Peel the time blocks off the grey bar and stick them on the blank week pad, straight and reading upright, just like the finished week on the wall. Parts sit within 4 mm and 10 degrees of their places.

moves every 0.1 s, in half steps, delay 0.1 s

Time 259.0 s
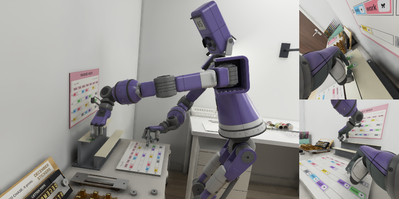C511 R503620531469572438414451487000t521544580i518545624m506543574r490540566e566581632 L443600487499600495514505599004t517467607i518440608m506456574r490460566e516534490

Li500505500
Lt500500499i500501500
L500502500t500497499i500501499m500500499r500500499
Lm500500497r500500497
Li500502499
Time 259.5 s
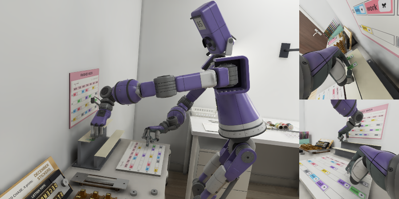C511 R503620531469572438414451487000t521544580i518545624m506543574r490540566e566581632 L443600487499600495514505599004t517469606i519443608m506456573r490460565e516534490

Lt500498500m500500497r500500497
Lm500500497r500499498
L500496500r500499498
L501492498
L510484499500506500500i500503499
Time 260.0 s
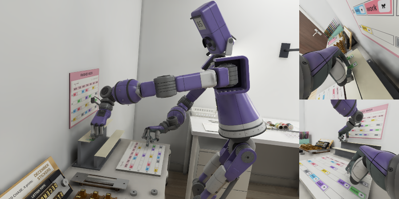C511 R503620531469572438414451487000t521544580i518545624m506543574r490540566e566581632 L443599487499600495514505599002t517467606i519443608m507456569r490459562e516533490

L524480498500514500500t500499499
R500498500 L548482501498528499500
L570494508498540499500e544478405
L588510521498552499500e552482403
L592526533499560497500e553492417
